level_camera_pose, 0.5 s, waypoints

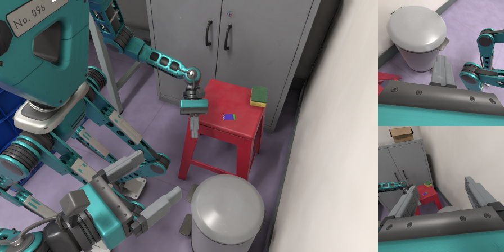R -60 416 246, 73 7 68, 68 -4 -73, 94. L 19 748 610, 4 60 -80, -100 -5 -9, 0. Camera 1244, 0 75 66, 100 0 0
R485604312573507568568496427094 L505687403504560420400495491000

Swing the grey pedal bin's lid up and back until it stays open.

L505712383494576436400500509000
